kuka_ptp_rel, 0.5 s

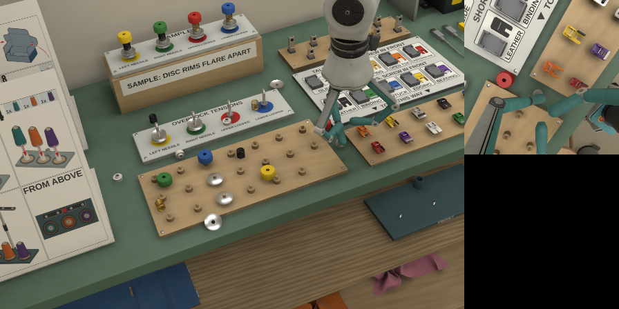R joints 45 137 -100 117 -71 38 49, 61 -588 13, 0 0 -100, -14 99 0, 9, tips 0 1 199, 14 8 146, -14 8 146. Torso joints 350. Base. Camera 368 112 732, -10 -71 -70, -97 22 -9

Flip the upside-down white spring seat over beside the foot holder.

PTP_REL {A1 -0.11, A2 0.67, A3 0.48, A4 0.36, A5 0.35, A6 0.45, A7 -0.25}
